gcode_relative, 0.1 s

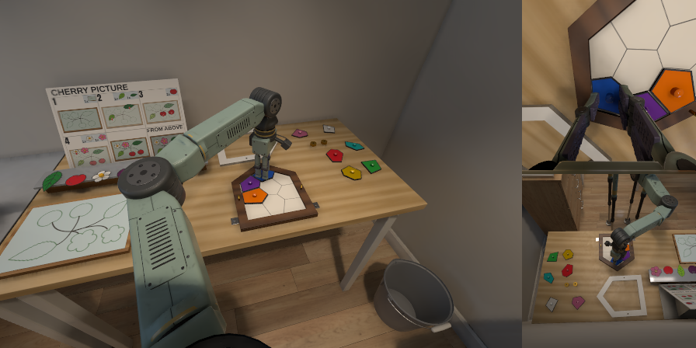R 773 -253 34, 0 0 -100, -72 69 0, 32. Base. Camera 234 -31 530, 70 -27 -66, -36 -93 0

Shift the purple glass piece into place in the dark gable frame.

G91 G1 X-0.3 Y2.2 Z8.1
